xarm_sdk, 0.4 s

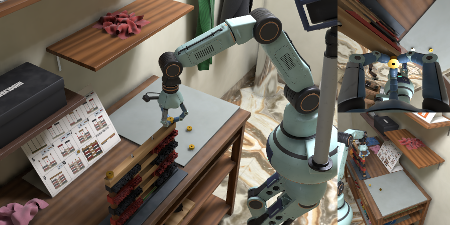R 483 183 286, 0 1 -100, -31 -95 -1, 20, tips 0 -18 132, 16 8 132, -15 9 132. Base. Camera 307 1406 1289, 12 -78 -61, -99 -14 -1
arm.set_servo_cartesian([482.7, 183.2, 285.6, -179.6, 0.0, -18.0])
arm.set_gripper_position(120)
arm.move_thumb(0.0, -18.5, 131.8)
arm.move_index(15.8, 8.3, 131.6)
arm.move_middle(-15.5, 8.9, 131.5)
base.move(0.0, 0.0, 0.0)

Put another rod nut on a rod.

arm.set_servo_cartesian([482.8, 183.3, 285.0, -179.5, 0.0, -54.0])
arm.set_gripper_position(158)
arm.move_thumb(0.0, -22.5, 131.9)
arm.move_index(19.0, 10.4, 131.8)
arm.move_middle(-19.0, 10.7, 131.7)
base.move(0.0, 0.1, 0.0)
